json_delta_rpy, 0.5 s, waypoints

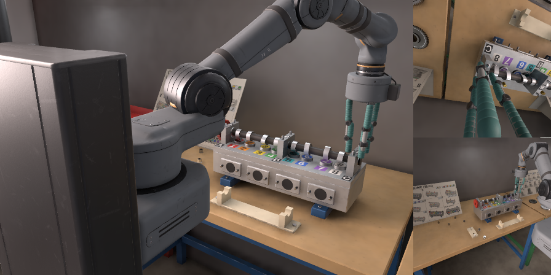R 638 -211 1000, 0 -1 -100, -86 51 0, 36. Base. Camera -321 -418 1359, 76 56 -34, 59 -81 0

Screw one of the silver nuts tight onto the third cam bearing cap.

{"arm": {"position": {"x": -20.9, "y": 71.4, "z": 52.7}, "rotation": {"roll": 0.2, "pitch": 0.1, "yaw": 14.9}, "grip": 0.19}, "base": {"forward": 0.0, "left": 0.2, "turn_left": 0.0}}
